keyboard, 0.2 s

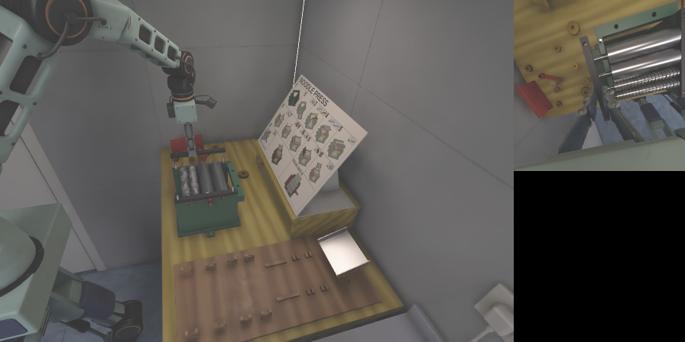R -197 515 765, 2 100 3, 26 2 -96, 13. Base. Camera 700, 3 62 79, 100 -4 0

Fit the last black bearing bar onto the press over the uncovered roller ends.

> d3 r6 s11 x13
